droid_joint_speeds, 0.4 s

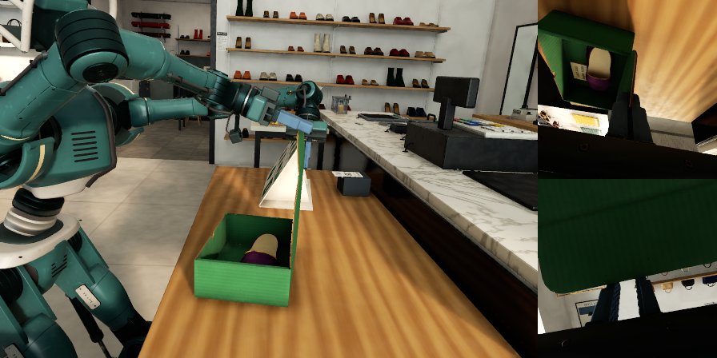R joints 125 17 -113 100 -132 66 98, 605 -24 366, 94 3 -33, -3 100 0, 20. L joints 96 35 -85 55 -63 89 -66, 596 205 232, 0 -50 -87, 100 3 -2, 3. Torso joints 354. Base. Camera 634 -893 484, -11 96 -26, 99 13 5

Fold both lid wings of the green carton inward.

[0.08, 0.05, 0.01, 0.27, 0.10, 0.13, 0.11, 0.82, 0.04, 0.00, -0.09, -0.01, 0.07, -0.03, -0.02, 0.96, 0.000, 0.000, 0.000, 0.000]
